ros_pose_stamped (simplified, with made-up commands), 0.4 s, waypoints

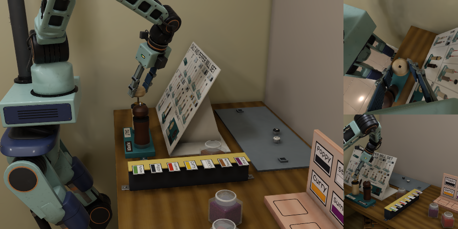R 306 36 183, -31 37 -87, 76 65 1, 51. Base. Camera 235 -1287 599, 13 92 -36, 99 -14 -1
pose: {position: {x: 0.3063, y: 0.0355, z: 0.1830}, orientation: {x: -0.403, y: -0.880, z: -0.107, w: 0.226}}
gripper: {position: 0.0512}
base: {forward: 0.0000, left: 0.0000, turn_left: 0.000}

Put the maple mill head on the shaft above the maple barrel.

pose: {position: {x: 0.3071, y: 0.0355, z: 0.1552}, orientation: {x: -0.403, y: -0.881, z: -0.106, w: 0.224}}
gripper: {position: 0.0460}
